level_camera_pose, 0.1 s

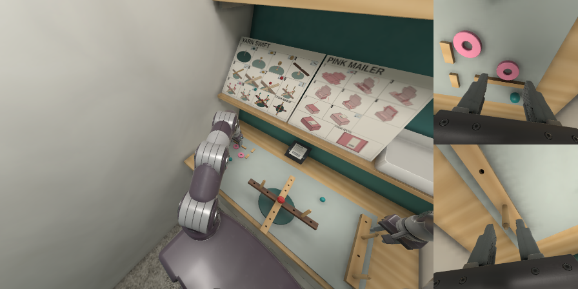R 668 685 114, 13 99 7, -45 0 89, 34. L 137 748 674, 20 95 22, -73 0 68, 57. Base. Camera 813, 0 75 66, 100 0 0
R667671278513599507455500589034 L534687419520595522427500568057 B500500500

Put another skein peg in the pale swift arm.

R668676279513599508455499590034
